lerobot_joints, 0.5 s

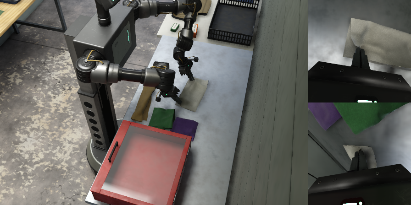R joints 82 -16 -125 101 -75 -49 133, 451 45 37, 60 10 -79, -79 18 -58, 2. L joints 83 40 -123 122 -49 -49 -21, 467 259 37, 45 -2 -89, -4 -100 0, 2. Torso joints 840. Base. Camera 798 -1168 1545, -25 59 -77, 93 36 -3
{"right_j1.pos": 81.6, "right_j2.pos": -16.2, "right_j3.pos": -124.7, "right_j4.pos": 101.3, "right_j5.pos": -75.3, "right_j6.pos": -49.3, "right_j7.pos": 133.2, "right_grip.pos": 2, "left_j1.pos": 83.5, "left_j2.pos": 39.7, "left_j3.pos": -123.2, "left_j4.pos": 122.3, "left_j5.pos": -49.4, "left_j6.pos": -49.2, "left_j7.pos": -20.7, "left_grip.pos": 2, "t1.pos": 840.1, "forward.pos": 0.0, "left.pos": 0.0, "turn_left.pos": 0.0}

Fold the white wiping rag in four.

{"right_j1.pos": 77.9, "right_j2.pos": -19.8, "right_j3.pos": -128.0, "right_j4.pos": 100.2, "right_j5.pos": -81.0, "right_j6.pos": -54.0, "right_j7.pos": 142.2, "right_grip.pos": 0, "left_j1.pos": 78.5, "left_j2.pos": 43.4, "left_j3.pos": -123.6, "left_j4.pos": 123.3, "left_j5.pos": -39.3, "left_j6.pos": -55.6, "left_j7.pos": -33.7, "left_grip.pos": 0, "t1.pos": 840.4, "forward.pos": -0.1, "left.pos": 0.0, "turn_left.pos": 0.0}
